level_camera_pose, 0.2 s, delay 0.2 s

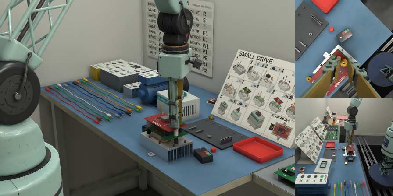R 82 594 1416, 0 100 0, -36 0 -93, 22. Base. Camera 734, -1 34 94, 100 3 0
R520649604500600500464500407022 B500500500

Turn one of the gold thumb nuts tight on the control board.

R520649604500600500415500448012
